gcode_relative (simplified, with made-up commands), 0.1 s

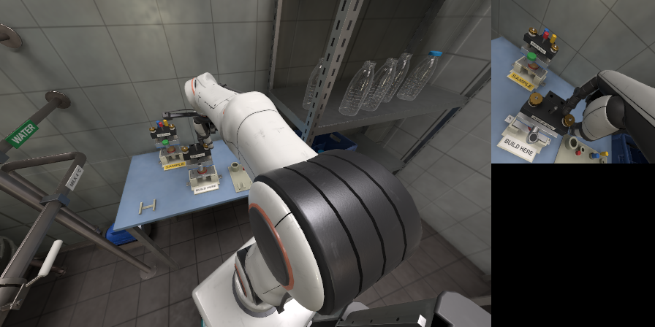R 540 -131 1031, 0 0 -100, 92 -39 0, 0, tips 4 52 177, 38 79 178, 9 63 99, -14 58 88, -31 58 79. Base. Camera 3 103 1461, 54 -46 -70, -65 -76 0

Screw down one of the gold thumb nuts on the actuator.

M100 (thumb) 1.2 -1.8 0.0
M100 (index) -1.2 1.5 0.3
